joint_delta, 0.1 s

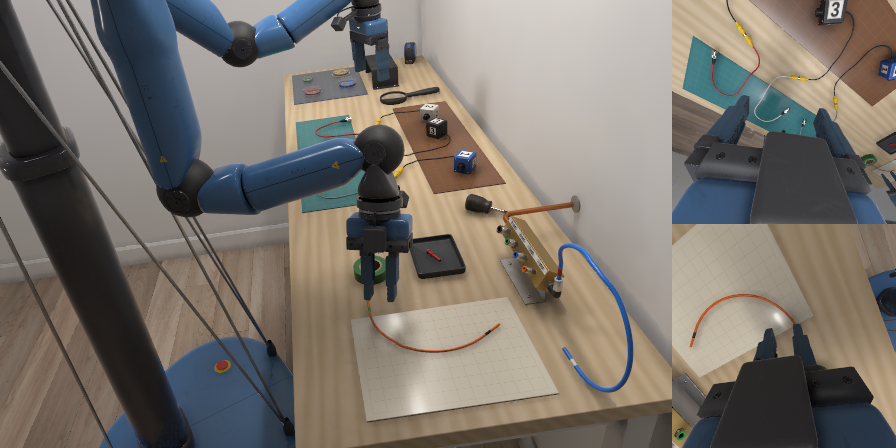R joints 37 -7 113 -20 -107 92, 276 -453 53, -22 -23 -95, -72 70 0, 26. L joints -12 39 76 0 -115 12, 628 103 197, 0 0 -100, 0 -100 0, 94. Torso joints 714. Base. Camera -64 -1044 623, 36 76 -54, 86 -49 -11

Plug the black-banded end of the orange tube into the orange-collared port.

R561538490578477501500 B500500500
